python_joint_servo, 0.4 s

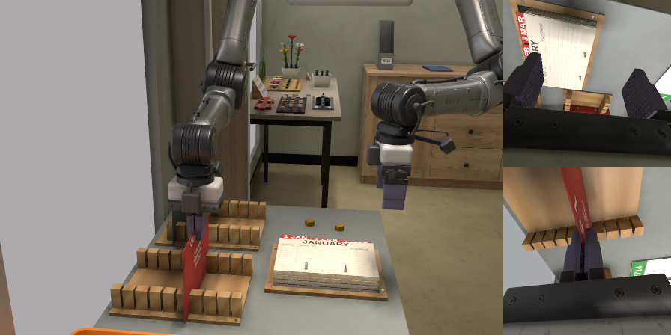R joints 21 8 -2 66 8 -87 1, 528 -296 144, 0 0 -100, 4 100 0, 2. L joints 33 16 -56 86 35 -93 -40, 472 69 216, 0 0 -100, 100 -3 0, 94. Torso joints 601. Camera 1449 -102 593, -94 -9 -32, -10 100 0
right.servo_j([0.374, 0.138, -0.042, 1.148, 0.140, -1.523, 0.017])
right.gripper.move(0.002)
left.servo_j([0.571, 0.276, -0.980, 1.495, 0.618, -1.621, -0.706])
left.gripper.move(0.094)
torso.move(0.601)

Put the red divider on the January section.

right.servo_j([0.369, 0.140, -0.040, 1.172, 0.145, -1.534, 0.016])
right.gripper.move(0.000)
